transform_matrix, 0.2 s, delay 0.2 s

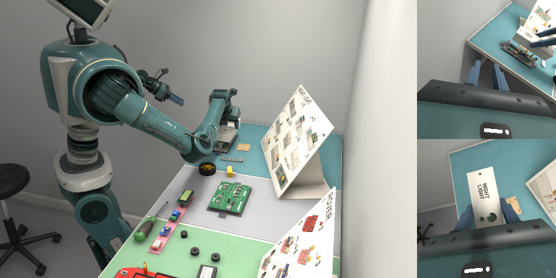R 573 49 96, 42 43 -80, 70 -71 0, 57. L 457 295 139, 77 -29 -57, -34 -94 2, 27. Base. Camera -122 -1173 732, 39 80 -45, 90 -44 -1
right matrix: 0.568 0.705 0.424 0.573 0.562 -0.709 0.426 0.049 0.601 -0.003 -0.799 0.096; gripper: 0.057
left matrix: 0.542 -0.337 0.770 0.457 -0.177 -0.941 -0.287 0.295 0.821 0.020 -0.570 0.139; gripper: 0.027
base: 0.000 0.000 0.000

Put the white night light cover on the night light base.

right matrix: 0.554 0.705 0.442 0.567 0.548 -0.709 0.444 0.068 0.626 -0.004 -0.780 0.084; gripper: 0.048
left matrix: 0.542 -0.337 0.770 0.457 -0.177 -0.941 -0.288 0.295 0.822 0.020 -0.570 0.139
